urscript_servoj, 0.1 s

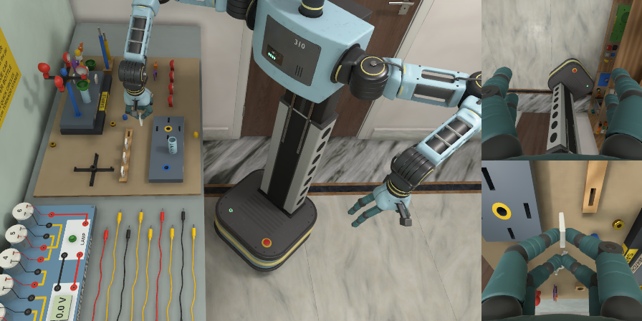R joints 93 64 -119 102 -97 76 -98, 414 -357 101, -13 -16 -98, 74 -67 0, 0, tips 19 -7 131, 19 9 131, -19 5 130, -19 -5 130. L joints 75 124 -80 131 -85 83 -33, 251 469 239, 0 0 -100, 77 -64 0, 112, tips 19 66 131, 19 -66 131, -19 -66 131, -19 66 131. Torso joints 820. Base. Camera 941 525 1139, -48 -38 -79, -70 71 8
servoj([1.6229, 1.1226, -2.0752, 1.7889, -1.6919, 1.3231, -1.7174]) # right
rq_move(255) # right
set_thumb([0.019, -0.007, 0.131]) # right
set_index([0.019, 0.009, 0.131]) # right
set_middle([-0.019, 0.005, 0.130]) # right
set_ring([-0.019, -0.005, 0.130]) # right
servoj([1.3127, 2.1607, -1.3993, 2.2777, -1.4863, 1.4435, -0.5758]) # left
rq_move(0) # left
set_thumb([0.019, 0.066, 0.131]) # left
set_index([0.019, -0.066, 0.131]) # left
set_middle([-0.019, -0.066, 0.131]) # left
set_ring([-0.019, 0.066, 0.131]) # left
set_torso([0.820])
set_base([0.000, 0.000, 0.0000])

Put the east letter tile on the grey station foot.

servoj([1.6750, 1.2417, -2.1275, 2.0388, -1.7579, 1.3597, -1.5814]) # right
set_thumb([0.019, 0.008, 0.123]) # right
set_index([0.019, -0.014, 0.118]) # right
set_middle([-0.019, -0.013, 0.119]) # right
set_ring([-0.019, 0.013, 0.119]) # right
servoj([1.3128, 2.1589, -1.3977, 2.2766, -1.4860, 1.4449, -0.5750]) # left
